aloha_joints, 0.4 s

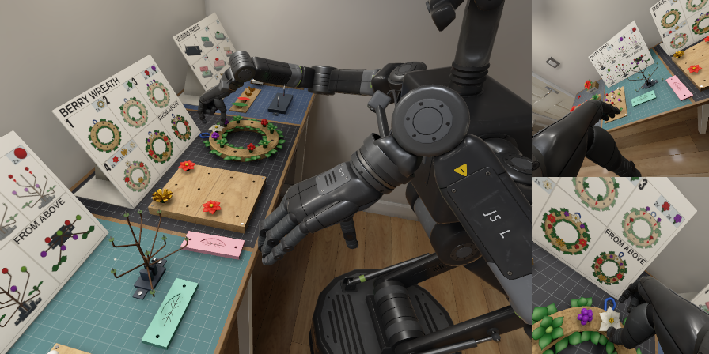R joints 68 54 -46 88 47 -79 41, 612 -396 67, 0 0 -100, 95 -32 0, 31, tips 15 15 125, 15 79 126, 6 44 74, -10 40 66, -21 39 59. L joints 101 77 -50 122 87 -100 43, 401 337 271, 0 0 -100, -100 0 0, 96, tips 15 12 123, 21 -106 124, 4 -106 125, -13 -107 122, -28 -104 102. Torso joints 197. Base. Camera 480 663 633, -4 -80 -61, -100 4 2
[1.764, 1.341, -0.869, 2.133, 1.525, -1.740, 0.742, 1.00, 0.015, 0.012, 0.123, 0.021, -0.106, 0.124, 0.004, -0.106, 0.125, -0.013, -0.107, 0.122, -0.028, -0.104, 0.102, 1.188, 0.939, -0.802, 1.531, 0.814, -1.387, 0.719, 0.32, 0.015, 0.015, 0.125, 0.015, 0.079, 0.126, 0.006, 0.044, 0.074, -0.010, 0.040, 0.066, -0.021, 0.039, 0.059, 0.197, 0.000, 0.000, 0.000]

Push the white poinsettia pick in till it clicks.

[1.766, 1.341, -0.867, 2.134, 1.527, -1.743, 0.742, 1.00, 0.015, 0.012, 0.123, 0.021, -0.106, 0.124, 0.004, -0.106, 0.125, -0.013, -0.107, 0.122, -0.028, -0.104, 0.102, 1.230, 0.906, -0.837, 1.438, 0.816, -1.348, 0.682, 0.32, 0.015, 0.015, 0.125, 0.015, 0.079, 0.126, 0.006, 0.044, 0.074, -0.010, 0.040, 0.066, -0.021, 0.040, 0.059, 0.196, 0.000, 0.000, 0.000]
